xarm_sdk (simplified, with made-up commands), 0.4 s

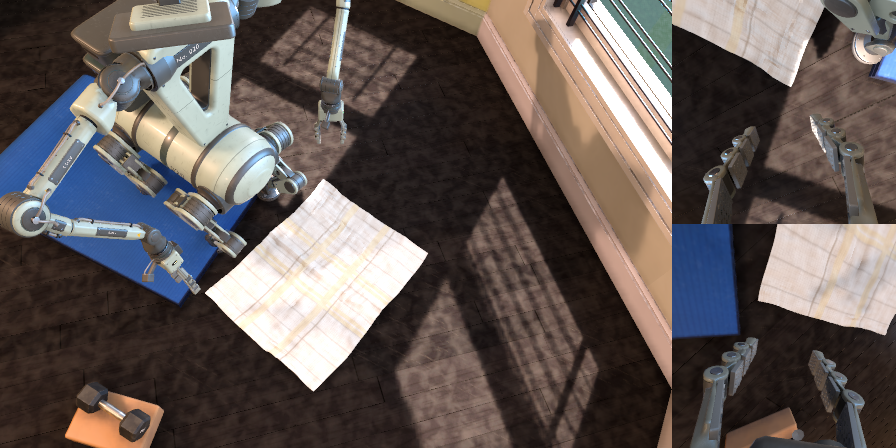R 290 -356 200, 31 3 -95, 95 0 31, 70. L 292 356 202, 7 -5 -100, -80 -60 -2, 70. Camera 1000 -649 1728, -27 42 -87, 80 60 4
right.set_servo_cartesian([290.1, -355.9, 200.4, 162.0, -1.8, 90.6])
right.set_gripper_position(511)
left.set_servo_cartesian([291.8, 355.6, 202.2, -178.7, -4.7, -53.2])
left.set_gripper_position(509)

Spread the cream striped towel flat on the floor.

finish()
